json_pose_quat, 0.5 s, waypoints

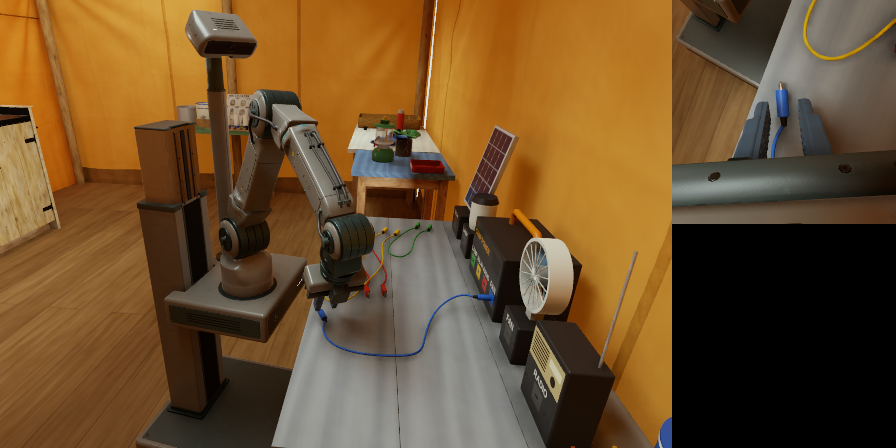R 359 -240 44, -28 40 -87, 83 56 -1, 25. Base. Camera 549 -934 511, -22 90 -37, 97 25 2
{"arm": {"position": [0.359, -0.240, 0.044], "rotation": [0.224, -0.454, -0.854, -0.116], "gripper": 0.025}, "base": [0.000, 0.000, 0.000]}

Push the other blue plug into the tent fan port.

{"arm": {"position": [0.354, -0.235, 0.017], "rotation": [0.222, -0.455, -0.855, -0.115]}}
